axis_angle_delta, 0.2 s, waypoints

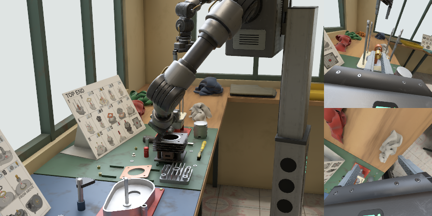R 490 -310 1089, 0 0 -100, -50 -86 0, 110. L 415 44 948, 21 -98 -1, -98 -21 0, 18. Base. Camera -261 1545 1435, 41 -87 -28, -90 -43 -1

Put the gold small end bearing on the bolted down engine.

right position: 0.0 0.0 0.0
left position: 0.1 -0.8 0.1; gripper: 1.5
base: 0.0 0.0 0.0
